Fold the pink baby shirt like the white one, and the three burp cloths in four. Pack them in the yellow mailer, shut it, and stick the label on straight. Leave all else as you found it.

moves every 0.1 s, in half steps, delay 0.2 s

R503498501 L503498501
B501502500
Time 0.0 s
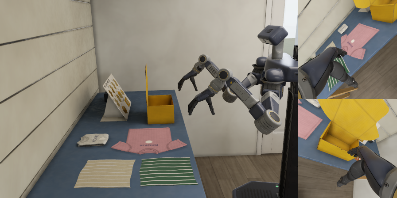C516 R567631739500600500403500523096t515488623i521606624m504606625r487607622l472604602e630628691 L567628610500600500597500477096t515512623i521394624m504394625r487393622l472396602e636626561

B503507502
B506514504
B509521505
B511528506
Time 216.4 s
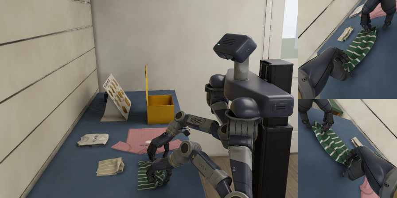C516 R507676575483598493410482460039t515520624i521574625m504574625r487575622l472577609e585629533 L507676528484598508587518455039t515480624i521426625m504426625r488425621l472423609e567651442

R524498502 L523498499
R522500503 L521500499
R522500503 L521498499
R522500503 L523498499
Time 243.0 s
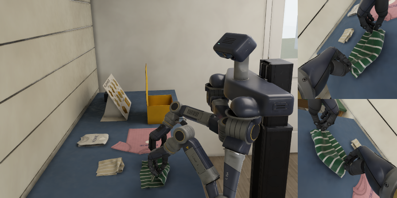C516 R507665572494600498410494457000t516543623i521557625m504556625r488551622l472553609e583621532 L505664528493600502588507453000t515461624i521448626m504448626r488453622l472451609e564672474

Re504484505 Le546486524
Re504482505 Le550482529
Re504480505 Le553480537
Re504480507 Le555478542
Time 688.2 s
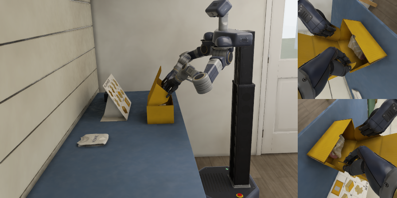C516 R530634766442576530475519405004t515536625i521556625m504555625r487552621l472551609e579592851 L528634714440575472521481404000t515459623i521444625m504445624r487447621l473446609e572593627

Rt500498499i500503500m500503500r500503500l500503500e501508497
Rt500498499e508518497
R503498501t500498499
Rt500499500
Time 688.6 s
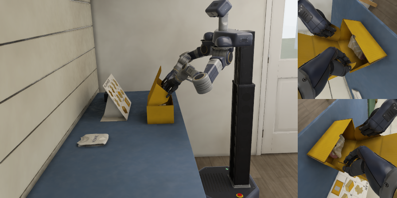C516 R530634766442576530475519405008t515534624i521558625m504557625r487554621l472554609e579592851 L528634714440575472521481404000t515459623i521444625m504445624r487447621l473446609e572593627

Rt500497500i500503500m500504500r500507500l500506500e503510497
Rt500498500i500501500m500503500r500506500l500507500e507518496
R503500501t500495500i500505500m500506501r500508500l500509500e509520497
Rl500508500e509520497
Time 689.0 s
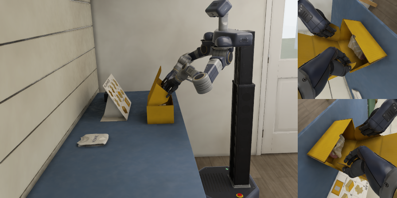C516 R530634766442576530475519405016t515530624i521561625m504561625r487560621l472560609e581596851 L528634714440575472521481404000t515459623i521444625m504445624r487447621l473446609e572593627

R503498501l500505500
Rm500501500
Rt500497499i500503500m500503500r500503500l500503500e505508496
R503500501e511518494 Li499505498
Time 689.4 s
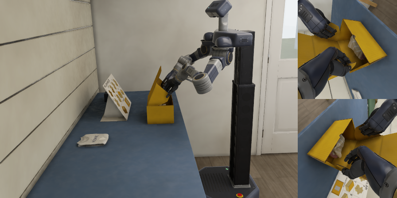C516 R530634767442576530475519405024t515526624i521565625m504565626r487565621l472567609e583598850 L528634714440575472521481404000t515459623i521444625m504445624r487447621l473446609e572593627

Re507514496
Rt500498500i500502500m500502500r500503500l500503500
R513492502i500502500m500502500l500503500e508510497
R528480503t500499500i500503500m500503500r500503500l500503500e520524495
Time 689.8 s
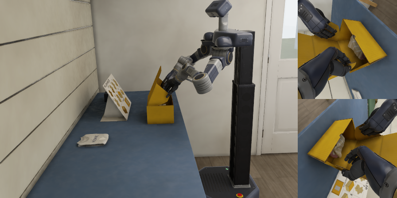C516 R530634767442576530475519405031t515522624i521568625m504568626r487568621l472570609e584601850 L528634714440575472521481404000t515459623i521444625m504445624r487447621l473446609e572593627

R538472506t500498501i500504500m500504500r500504500l500504500e525532492
R542472507t500500501i500502500m500502500r500502500l500502500e524532490
R533470516504492499500t500499501i500503500m500503500r500503500l500503500e522508503
R519466530509482495500t500501500i500501500m500501500r500501500l500501500e520468527
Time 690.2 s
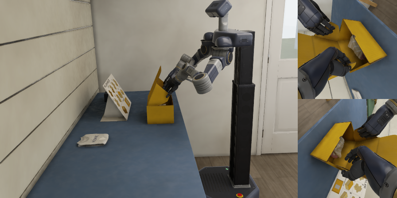C516 R537629768442576530475518405036t514520624i521572625m504572626r487572621l472574609e589607848 L528634714440575472521481404000t515459623i521444625m504445624r487447621l473446609e572593627

R509462537510476492500t500498500i500503500m500503500r500503500l500503500e518444540
R503460539510474492500t500501500i499500500m500500499r500500501l500499500e517438538
R494460538510472492500t500497500i500502500m500503500r500503500l500503500 Lt501490496
R489460536510472492500t501500500i500499500m500500499r501500500l500499500
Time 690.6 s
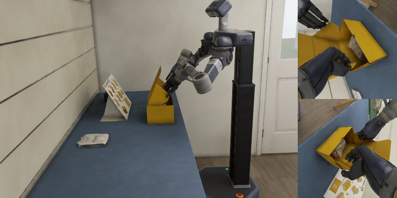C516 R539621775440576525492526404039t514520625i521574625m504574625r487574621l472576609e594598855 L528634714440575472521481404000t515459623i521444625m504445624r487447621l473446609e572593627

R486460532508472493500t500497500i500503500m500503500r500503500l500503500
R481460532509474490500t501500500i500501500m500499500r501500500l500501500
R476460529509474490500t500497500i500504500m500503501r500503500l500504500
R475460526510472492500t500500499i500500499m500500501r499500500l500501500
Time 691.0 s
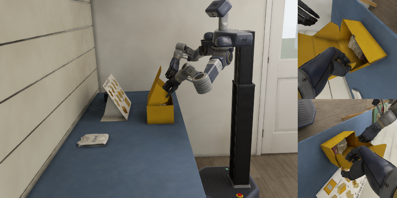C516 R536613782441578518514532406042t515518625i521576626m504575625r488576622l472578609e595587859 L528634714440575472521481404000t515459623i521444625m504445624r487447621l473446609e572593627

R472462522510472492500t500496500i500503500m500504500r500503500l500503500 Lm500500501
R469462519510474492500t500499500i500499500m500500499r499500500l500499500
R465460514510474492500t500496500i500504500m500504499r500504500l500503500
R463460510511472494500t500499500i500501500m500501500r500501500l500501500
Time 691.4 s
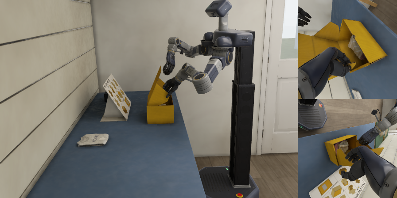C516 R530605787442581512533537413046t515516624i521577625m504577626r487578622l472580609e590581859 L528634714440575472521481404000t515459623i521444625m504444625r487447621l473446609e572593627

R462462507511472494500t500497500i500504500m500504500r501504500l500504500
R460464501510474492500t500499500i500501500m500501500r500501500l500501500
R461466492510474492500t500497500i500503500m500503500r500503500l500503500
R461468484510474492500t500499500i500501500m500501500r500501500l500500499
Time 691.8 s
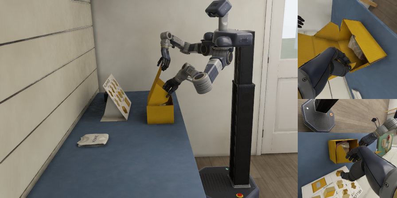C516 R520596788445584505555540427052t515514624i521580625m504580625r488581622l472583609e577570855 L528634714440575472521481404000t515459623i521444625m504444625r487447621l473446609e572593627

R462470477510474492500t500497500i500503500m500503500r500503500l500503500
R466474469510472492500t500499500i500501500m500501500r500501500l500501500
R471478464509472495500t500497500i500503500m500503500r500503500e451450451
R475482458509474495500t500499500i500501500m500501500r500501500l500501500e460442450
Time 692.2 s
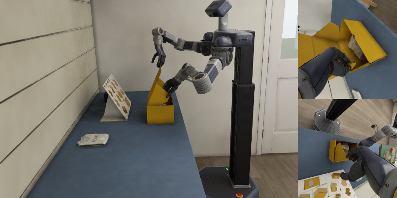C516 R513590785450586501569541441056t515512624i521582625m504582625r487583622l472585609e568564848 L528634714440575472521481404000t515459623i521444625m504444625r487447621l473446609e572593627

R480486454511474494500t500497500i500503500m500503500r500503500e457454443 Lm500501499
R483488451510472492500t500499500i500501500m500501500r500501500l500502500e457462437
R487492450508472493500t500497500i500503500m500503500r500503500l501500501e461470437
R491494448509474495500t500499500i500501500m500501500r500501500l500501500
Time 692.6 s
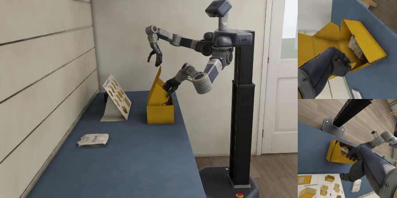C516 R507587775455589497582541460060t515510624i521585625m504585625r487585622l472587609e558554837 L528634714440575472521481404000t515459623i521444625m504444625r487447621l473446609e572593627

R494498447511474494500t500496500i500503500m500503500r500503500
R496500446510474492500t500499500i500501500m500501500r500501500l500502499e471478429
R499500448510472492500t500497500i500503500m500503500r500503500l499506498e478476431
R503500448509472495500
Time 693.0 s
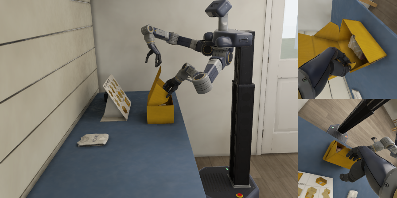C516 R505586762462592495591537483066t515507625i521587625m504587625r487588622l473585610e548547819 L528634714440575472521481404000t515459623i521444625m504444625r487447621l473446609e572593627

R503502461507480496500
hold
R502500499
hold
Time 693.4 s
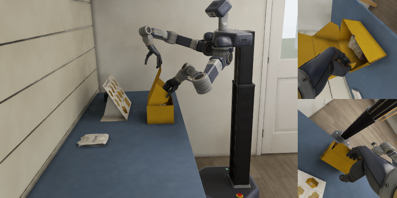C516 R505587753466594494594534499069t514505625i521589625m504589625r487590622l473589609e545545809 L528634714440575472521481404000t515459623i521444625m504444625r487447621l473446609e572593627

Lr501500500
hold
hold
R501498504
hold
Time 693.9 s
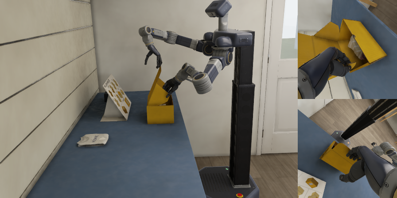C516 R505587753466594494594534498069t514505625i521589625m504589625r487590622l473589609e545545809 L528634714440575472521481404000t515459623i521444625m504444625r488446621l473446609e572593627

hold
R503500501
hold
R504500501
